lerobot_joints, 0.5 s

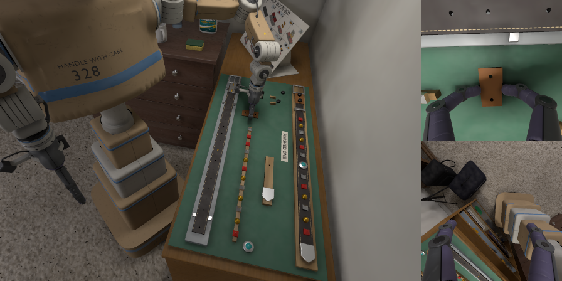R joints 129 35 -116 130 -68 21 3, 308 -236 214, 0 1 -100, -100 1 0, 126, tips 0 -74 146, 0 74 147. L joints 79 73 -103 99 -66 -7 63, 302 487 10, 0 0 -100, -62 78 0, 33, tips 0 24 129, 0 -25 130. Torso joints 515. Base. Camera 772 -194 757, -47 45 -76, 65 76 4
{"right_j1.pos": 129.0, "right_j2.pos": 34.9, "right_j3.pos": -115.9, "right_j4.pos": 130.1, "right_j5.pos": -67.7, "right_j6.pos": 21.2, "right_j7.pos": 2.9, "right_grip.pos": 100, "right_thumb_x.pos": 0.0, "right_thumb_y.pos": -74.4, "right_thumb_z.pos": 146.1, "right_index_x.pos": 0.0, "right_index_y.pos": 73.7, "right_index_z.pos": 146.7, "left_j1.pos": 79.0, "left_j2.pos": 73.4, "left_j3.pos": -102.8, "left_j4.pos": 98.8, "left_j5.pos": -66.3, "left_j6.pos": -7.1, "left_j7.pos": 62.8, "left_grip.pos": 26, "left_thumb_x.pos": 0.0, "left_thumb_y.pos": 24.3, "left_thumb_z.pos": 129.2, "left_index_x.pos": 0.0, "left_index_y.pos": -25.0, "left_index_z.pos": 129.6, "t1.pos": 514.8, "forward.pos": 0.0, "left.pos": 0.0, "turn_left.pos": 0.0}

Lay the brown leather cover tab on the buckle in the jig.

{"right_j1.pos": 129.0, "right_j2.pos": 35.0, "right_j3.pos": -115.9, "right_j4.pos": 130.1, "right_j5.pos": -67.7, "right_j6.pos": 21.2, "right_j7.pos": 2.9, "right_grip.pos": 100, "right_thumb_x.pos": 0.0, "right_thumb_y.pos": -74.4, "right_thumb_z.pos": 146.1, "right_index_x.pos": 0.0, "right_index_y.pos": 73.6, "right_index_z.pos": 146.8, "left_j1.pos": 82.3, "left_j2.pos": 75.3, "left_j3.pos": -100.7, "left_j4.pos": 101.8, "left_j5.pos": -71.6, "left_j6.pos": -6.2, "left_j7.pos": 64.4, "left_grip.pos": 13, "left_thumb_x.pos": 0.0, "left_thumb_y.pos": 22.5, "left_thumb_z.pos": 128.8, "left_index_x.pos": 0.0, "left_index_y.pos": -20.9, "left_index_z.pos": 128.4, "t1.pos": 514.8, "forward.pos": 0.1, "left.pos": 0.0, "turn_left.pos": 0.0}
